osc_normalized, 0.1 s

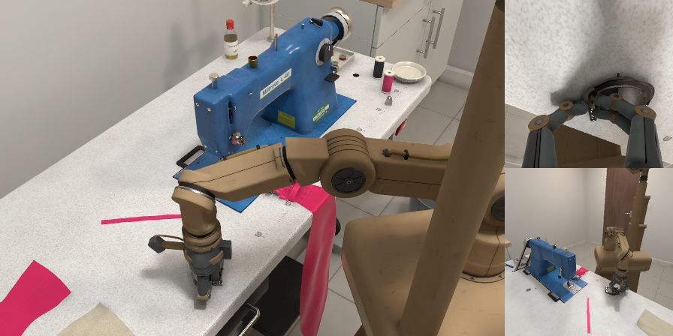R 120 430 759, 0 0 -100, 97 -23 0, 6, tips 0 -8 108, 10 12 108, -10 13 108. Camera -431 420 1506, 75 -10 -66, -14 -99 -2

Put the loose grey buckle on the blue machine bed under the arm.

[-0.002, 0.001, 0.024, 0.000, 0.000, 0.000, 1.00, 0.000, 0.000, 0.000, 0.000, 0.000, 0.000, 0.000, 0.000, 0.000]
